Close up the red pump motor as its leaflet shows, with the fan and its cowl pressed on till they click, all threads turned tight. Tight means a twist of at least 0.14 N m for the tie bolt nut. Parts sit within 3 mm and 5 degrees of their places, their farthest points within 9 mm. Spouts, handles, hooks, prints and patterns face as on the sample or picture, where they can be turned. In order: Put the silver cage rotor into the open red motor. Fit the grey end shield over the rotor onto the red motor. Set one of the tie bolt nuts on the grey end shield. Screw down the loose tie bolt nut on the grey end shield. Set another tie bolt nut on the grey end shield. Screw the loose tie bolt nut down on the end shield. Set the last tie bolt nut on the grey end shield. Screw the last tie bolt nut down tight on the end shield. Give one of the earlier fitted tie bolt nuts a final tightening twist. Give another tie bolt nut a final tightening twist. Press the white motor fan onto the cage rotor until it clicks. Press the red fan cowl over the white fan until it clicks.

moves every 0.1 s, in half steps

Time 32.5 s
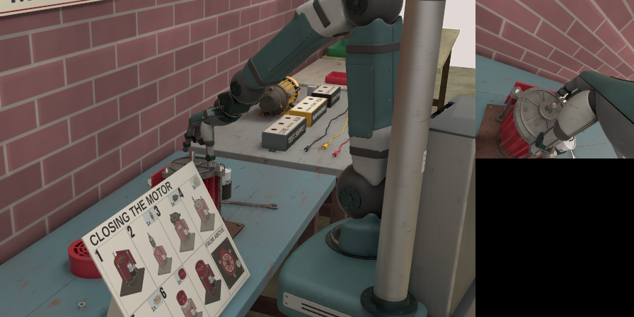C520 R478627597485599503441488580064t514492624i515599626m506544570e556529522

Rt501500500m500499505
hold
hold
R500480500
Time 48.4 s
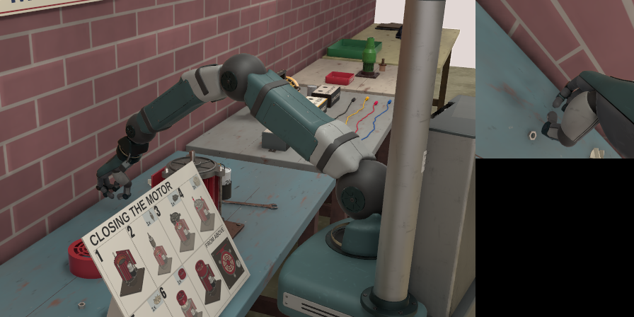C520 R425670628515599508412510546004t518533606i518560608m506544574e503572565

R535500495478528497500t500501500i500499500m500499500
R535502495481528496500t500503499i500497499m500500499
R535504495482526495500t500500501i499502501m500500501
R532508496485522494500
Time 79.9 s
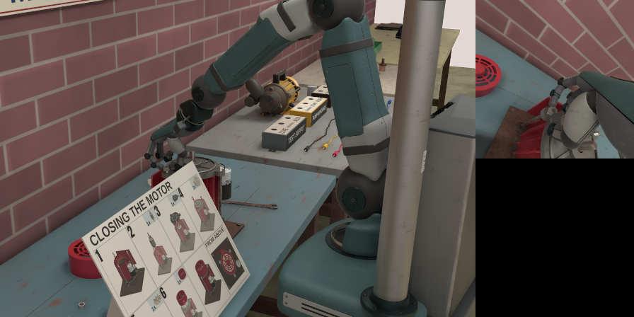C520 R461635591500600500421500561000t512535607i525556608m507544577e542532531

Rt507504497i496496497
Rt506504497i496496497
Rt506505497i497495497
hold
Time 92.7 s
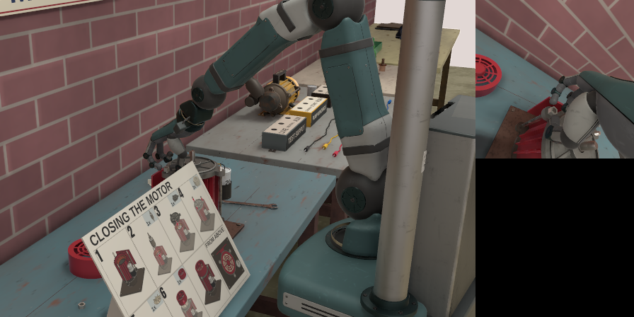C520 R461635591500600500421500561005t510532606i527560608m507544577e542532531

Rt497504500i502495499
Rt502506499i497493498
Rt505507498i495492497
Rt505505499i496495498
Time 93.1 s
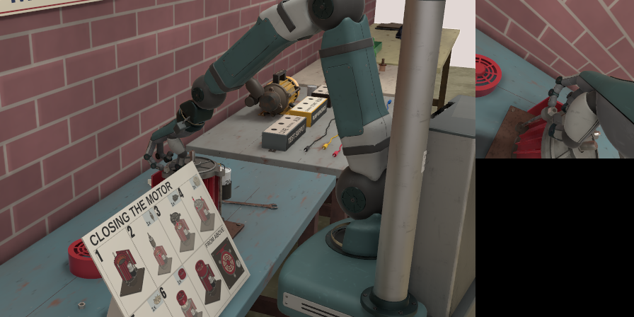C520 R461635591500600500421500561000t509536606i526555608m507544577e542532531

hold
Rt505504498
Rt506504497i497496497
Rt507504497i496496497
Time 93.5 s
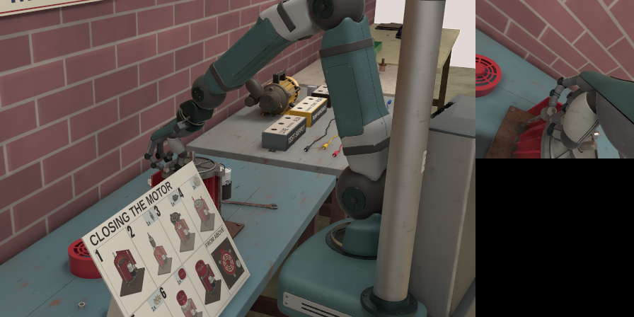C520 R461635591500600500421500561000t511535607i525556608m507544577e542532531

R500502500t507504497i495496497
Rt506504497
Rt505505497i497495497
Rt504505498
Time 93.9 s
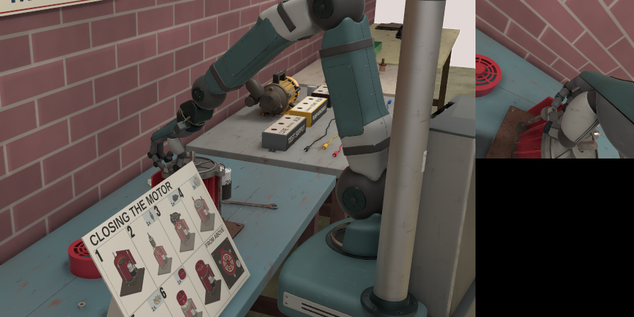C520 R461635591500600500421500561001t517534606i520558608m507544577e542532531

Rt503499500i499501500
Rt502498500i499504500
Rt501497500i499505500
Rt498498500i502504500
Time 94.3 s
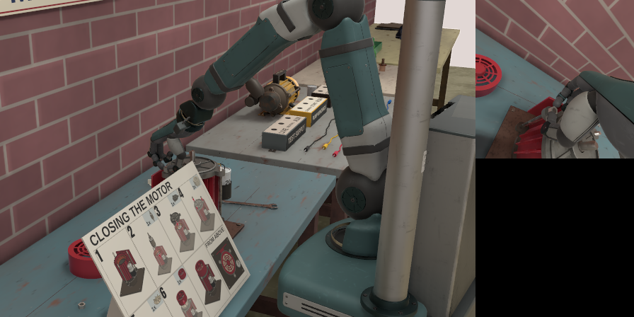C520 R460635591500600500421500561006t519532606i518562608m507544577e542532531

Rt493499500i506501500
Rt490501500i510498500
Rt490502500i508496500
Rt495503499i504495499
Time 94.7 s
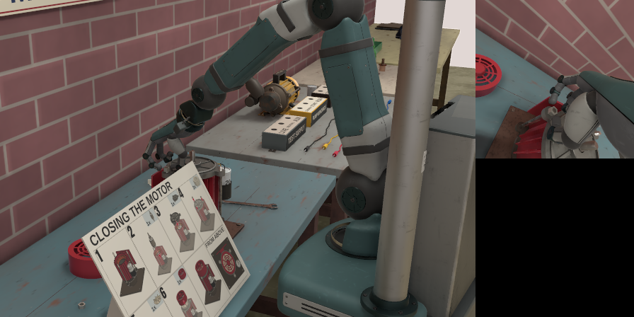C520 R461635591500600500421500561004t508533606i528560608m507544577e542532531

Rt500505499i499494499
Rt504507499i496492498
Rt506506499
Ri497496498
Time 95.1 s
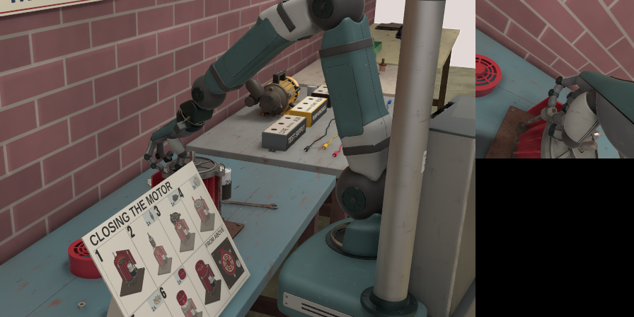C520 R461635591500600501421500561000t510536606i527555608m507544577e542532531

Rt505504498
Rt505504498i496496497
Rt506504498i496496497
Rt507504498i496496497
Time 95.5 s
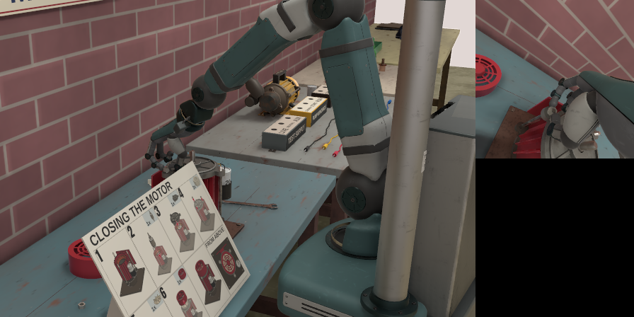C520 R461635591500600500421500561001t512535607i524557609m507544577e542532531

Rt507504497i496496497
Rt506505497i496496497
Rt505505497
Rt503499500i499500499
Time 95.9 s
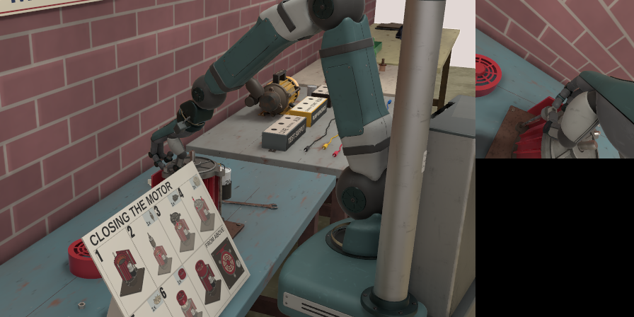C520 R461635591500600500421500561002t518534606i518558608m507544577e542532531

Rt502498500i499502500
Rt502497500i500505500
Rt500498500i501504500
Rt495499500i504502500
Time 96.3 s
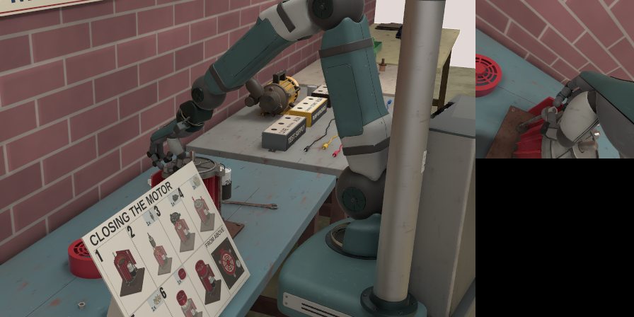C520 R460635591500600500421500561007t519531606i519562608m507544577e542532531

Rt491501500i508499500
Rt489502500i509496500
Rt493503500
Rt498504499i501495499
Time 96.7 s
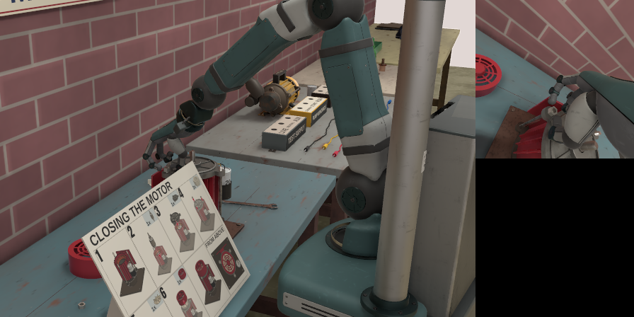C520 R461635591500600500421500561003t508533606i528559608m507544577e542532531

Rt503506499i497493498
Rt505507498i496492497
Rt505504499i497495498
Ri496496498
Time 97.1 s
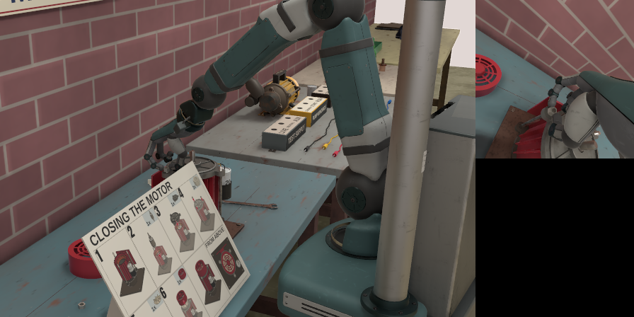C520 R461635591500600500421500561000t510536606i527555608m507544577e542532531

Rt506503498
Ri496496497
Rt506504498i496496497
Rt506504497i496496497
